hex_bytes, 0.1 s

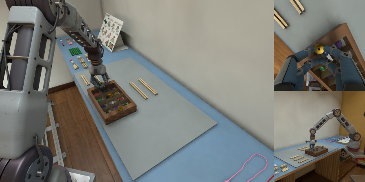R -227 562 747, 0 100 -1, 100 0 -4, 20, tips 18 -18 147, 18 18 146, -18 6 143, -18 -7 142. Base. Camera 1402, 0 63 77, 100 0 0

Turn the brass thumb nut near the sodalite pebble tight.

8067CF8007FB7FCABDF54800800800800800800800800800800800800800800800
